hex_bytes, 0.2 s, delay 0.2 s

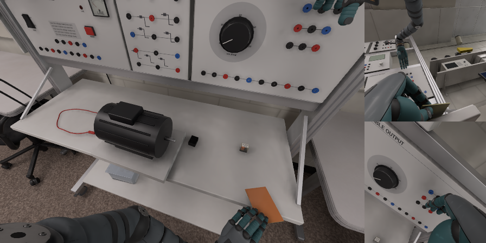R 250 50 312, 0 100 0, 32 0 95, 96, tips 15 -12 123, 21 106 124, 4 106 125, -13 107 122, -28 104 102. L 226 503 102, 81 0 59, 0 100 0, 0, tips 15 -40 123, 17 -51 125, 5 -51 124, -13 -50 121, -27 -49 109. Camera 1324, 0 71 70, 100 0 0

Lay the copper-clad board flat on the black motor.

8008008008008008000008008008008008008008008008008008008008008008007D8727829800800800FEF8008008007FC8117F5800800800800800800800800800
